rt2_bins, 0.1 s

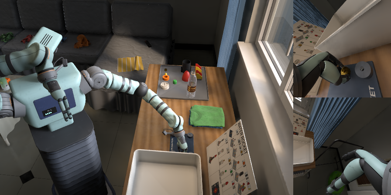R 406 -10 643, 0 0 -100, 100 0 0, 81, tips 13 -10 103, 18 89 104, 3 90 105. L 434 554 28, 0 0 -100, -100 4 0, 12, tips 13 -23 104, 13 -57 105, 6 -38 53. Base. Camera 1138 -107 1242, -66 40 -63, 53 85 -2

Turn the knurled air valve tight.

0 128 128 128 128 128 128 0 128 128 128 128 128 128 128 128 128 128 128 128 128 128 134 255 128 130 129 127 124 129 128 128 128 128 128 128
